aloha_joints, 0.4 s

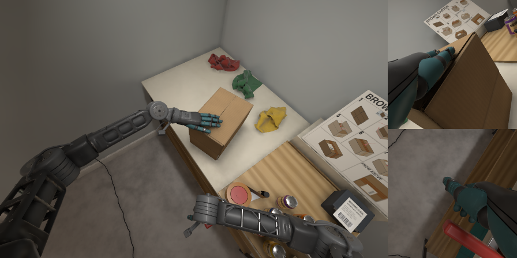R joints 33 29 -86 120 38 -97 46, 185 -51 852, -50 -46 -74, 55 49 -68, 0, tips 65 96 80, 23 80 105, 4 84 111, -13 78 106. L joints 49 37 -65 85 104 -43 -58, 556 45 964, 8 -34 -94, -20 92 -35, 31, tips 56 -103 75, 28 -144 96, 5 -154 101, -17 -145 97. Torso joints 452. Base. Head 10 62. Camera 224 11 1598, 46 8 -88, 17 -98 0
[0.854, 0.654, -1.130, 1.491, 1.812, -0.753, -1.007, 0.32, 0.056, -0.103, 0.075, 0.028, -0.144, 0.096, 0.005, -0.154, 0.101, -0.017, -0.145, 0.097, 0.571, 0.499, -1.507, 2.090, 0.667, -1.689, 0.807, 0.00, 0.065, 0.096, 0.080, 0.023, 0.080, 0.105, 0.004, 0.084, 0.111, -0.013, 0.078, 0.106, 0.452, 0.000, 0.000, 0.000, 0.174, 1.082]

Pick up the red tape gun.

[0.880, 0.645, -1.178, 1.479, 1.752, -0.769, -0.940, 0.17, 0.056, -0.104, 0.075, 0.026, -0.141, 0.099, 0.004, -0.140, 0.114, -0.017, -0.141, 0.101, 0.525, 0.536, -1.543, 2.065, 0.606, -1.608, 0.801, 0.00, 0.064, 0.096, 0.079, 0.023, 0.080, 0.104, 0.004, 0.084, 0.111, -0.014, 0.079, 0.106, 0.451, 0.000, 0.000, 0.000, 0.174, 1.082]
